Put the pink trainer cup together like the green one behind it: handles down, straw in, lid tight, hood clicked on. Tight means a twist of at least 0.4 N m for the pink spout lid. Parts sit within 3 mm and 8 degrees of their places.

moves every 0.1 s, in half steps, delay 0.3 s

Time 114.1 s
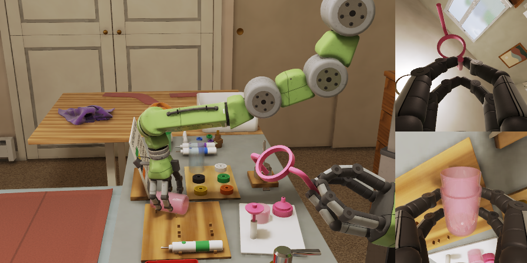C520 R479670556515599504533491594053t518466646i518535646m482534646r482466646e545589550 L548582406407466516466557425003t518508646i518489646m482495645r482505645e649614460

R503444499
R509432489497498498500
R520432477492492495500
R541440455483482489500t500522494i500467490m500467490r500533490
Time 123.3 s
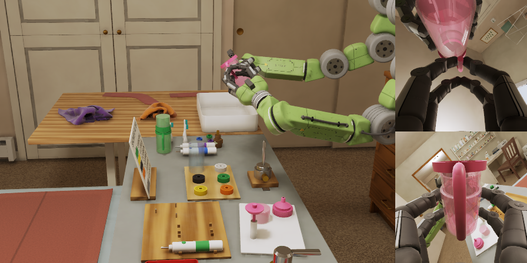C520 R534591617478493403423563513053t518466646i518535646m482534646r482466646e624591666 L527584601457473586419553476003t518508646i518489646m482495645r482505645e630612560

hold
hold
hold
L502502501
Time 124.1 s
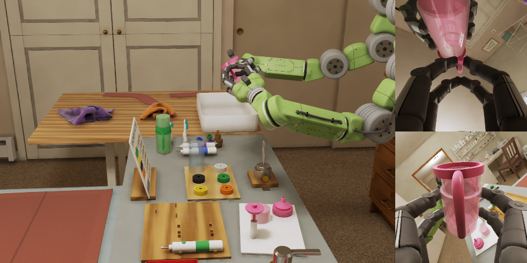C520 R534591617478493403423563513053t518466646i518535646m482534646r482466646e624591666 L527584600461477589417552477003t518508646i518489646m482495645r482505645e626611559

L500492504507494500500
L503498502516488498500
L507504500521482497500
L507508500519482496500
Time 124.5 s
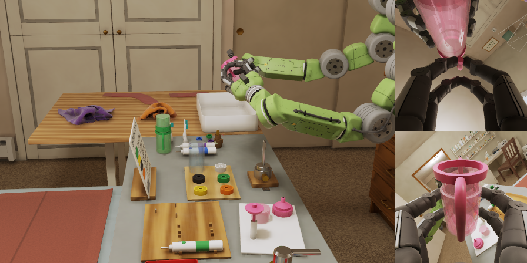C520 R534591617478493403423563513053t518466646i518535646m482535646r482466646e624591666 L526582601460475588418552477003t518508646i518489646m482495645r482505645e626611560

hold
L503502499504498500500
hold
hold
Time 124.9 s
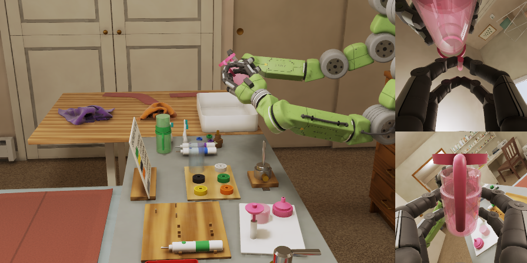C520 R534590617478493403423562513053t518466646i518535646m482535646r482466646e624591666 L526582601450467580422557475003t518508646i518489646m482495645r482505645e634613561

hold
hold
hold
L505500503
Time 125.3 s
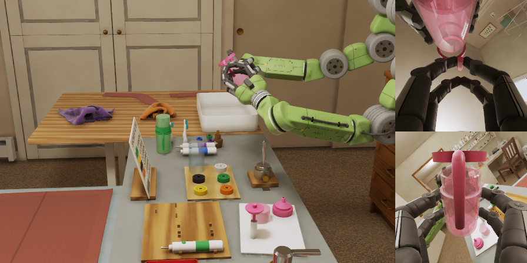C520 R534591617478493403423563513053t518466646i518535646m482535646r482466646e624591666 L526582601451466580421557476003t518508646i518489646m482495645r482505645e633613561

hold
hold
hold
L506504502501498498500
L510508499503496499500
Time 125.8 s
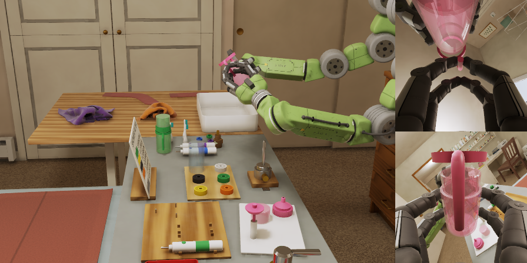C520 R534591617478493403423563513053t518466646i518535646m482535646r482466646e624591666 L526582601451466580421557476003t518508646i518489646m482495645r482505645e634613561

L513512499
L511512498
L507508500
L505504503498502499500
L504502505
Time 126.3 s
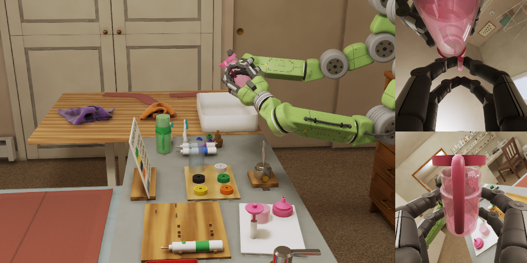C520 R534591617478493403423563513053t518466646i518535646m482535646r482466646e624591666 L528584601449465579422557475003t518508646i518489646m482495645r482505645e636613562

L504500505497502501500
L501498503493506503500
L498496499489510502500
L496494495486512503500
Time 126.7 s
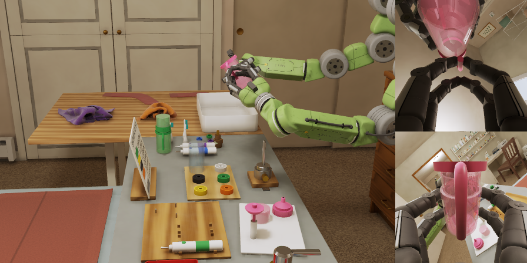C520 R534591617478493403423563513053t518466646i518535646m482535646r482466646e624591666 L529585602450466580422557475003t518508646i518489646m482495645r482505645e637613562

L497496493486512503500
L497498493486512503500
L500500493487510501500
hold
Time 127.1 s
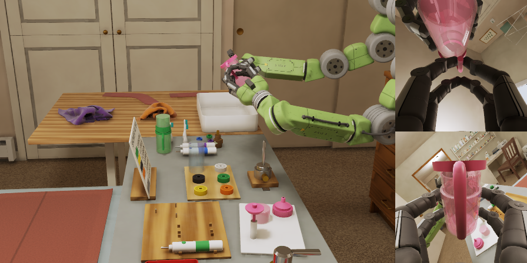C520 R534591617478493403423563513053t518466646i518535646m482534646r482466646e624591666 L528584601456471585419554476003t518508646i518489646m482495645r482505645e630612560

L503500499497502501500
hold
hold
L498494503
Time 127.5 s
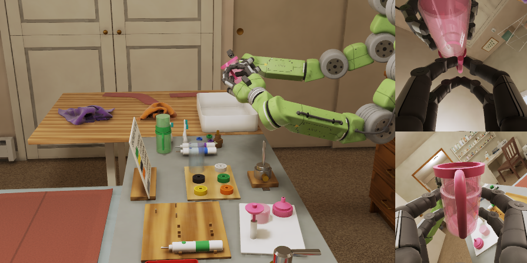C520 R534591617478493403423563513053t518466646i518535646m482534646r482466646e624591666 L527584600461477589418552477003t518508646i518489646m482495645r482505645e627611559

L494490506
L494490506506496499500
L500496504511490498500
L505502503518484498500
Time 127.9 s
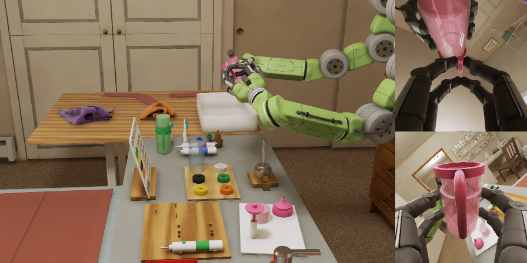C520 R534591617478493403423563513053t518466646i518535646m482535646r482466646e624591666 L527583601461477589417551477003t518508646i518489646m482495645r482505645e626611559

L509506501523482498500
L509506501516488498500
hold
hold
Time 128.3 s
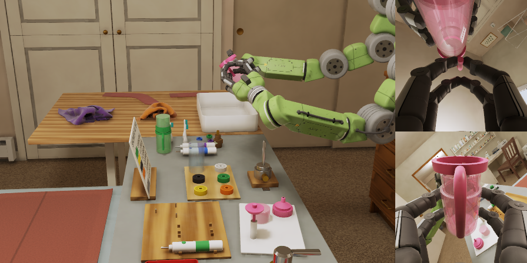C520 R534591617478493403423563513053t518466646i518535646m482535646r482466646e624591666 L526582601454470583420555476003t518508646i518489646m482495645r482505645e632613561

hold
hold
L504506500502498501500
L506510499503498502500
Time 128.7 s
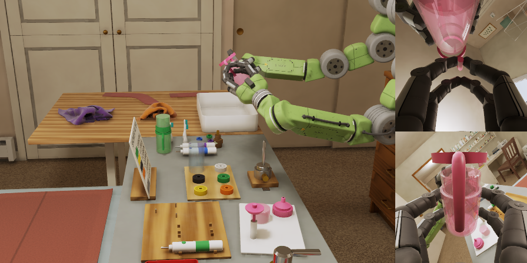C520 R534591617478493403423563513053t518466646i518535646m482535646r482466646e624591666 L527582601451466580421557475003t518508646i518489646m482495645r482505645e634613561

L508512498503498502500
L509510497
L508508498500500500500
L505506503
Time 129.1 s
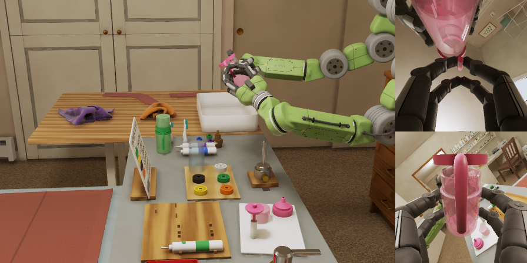C520 R534591617478493403423563513053t518466646i518535646m482535646r482466646e624591666 L527583601450465579421557476003t518508646i518489646m482495645r482505645e635613562

L505504508497502501500
L505502508
L502498501493506500500
L499496497487510501500
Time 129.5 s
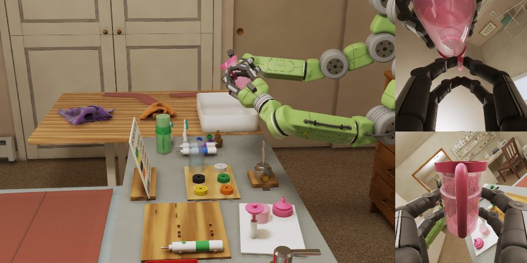C520 R534591617478493403423563513053t518466646i518535646m482535646r482466646e624591666 L528585601450465579421556475003t518508646i518489646m482495645r482505645e636613562

L496494495486512503500
L494494494486512503500
L497496493487512501500
L500498493487510501500
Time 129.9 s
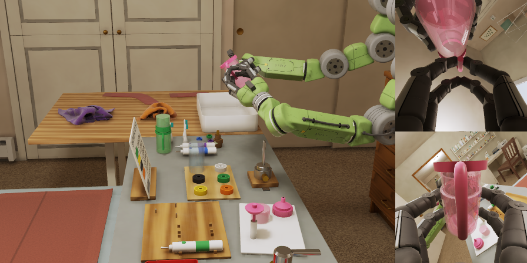C520 R534591617478493403423563513053t518466646i518535646m482535646r482466646e624591666 L528584601455470584419554476003t518508646i518489646m482495645r482505645e631613561

hold
L503500499497502501500
hold
hold
